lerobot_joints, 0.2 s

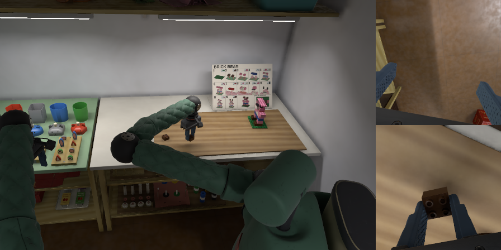R joints 100 -2 93 118 -97 -83 -80, 438 -722 68, 0 0 -100, 58 82 0, 30. L joints 113 15 -93 72 110 -99 58, 865 -51 326, 0 0 -100, 0 100 0, 110. Torso joints 452. Base. Camera 268 564 1071, 12 -81 -58, -98 -18 6
{"right_j1.pos": 100.4, "right_j2.pos": -2.5, "right_j3.pos": 92.9, "right_j4.pos": 118.3, "right_j5.pos": -97.5, "right_j6.pos": -83.2, "right_j7.pos": -79.8, "right_grip.pos": 28, "left_j1.pos": 113.0, "left_j2.pos": 15.0, "left_j3.pos": -93.1, "left_j4.pos": 71.7, "left_j5.pos": 109.9, "left_j6.pos": -99.4, "left_j7.pos": 57.7, "left_grip.pos": 100, "t1.pos": 452.0, "forward.pos": 0.0, "left.pos": 0.0, "turn_left.pos": 0.0}

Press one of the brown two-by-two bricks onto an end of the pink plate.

{"right_j1.pos": 101.8, "right_j2.pos": 1.7, "right_j3.pos": 89.9, "right_j4.pos": 117.6, "right_j5.pos": -99.9, "right_j6.pos": -84.6, "right_j7.pos": -79.5, "right_grip.pos": 19, "left_j1.pos": 113.0, "left_j2.pos": 14.9, "left_j3.pos": -93.2, "left_j4.pos": 71.6, "left_j5.pos": 109.9, "left_j6.pos": -99.4, "left_j7.pos": 57.7, "left_grip.pos": 100, "t1.pos": 452.1, "forward.pos": 0.0, "left.pos": 0.0, "turn_left.pos": 0.0}
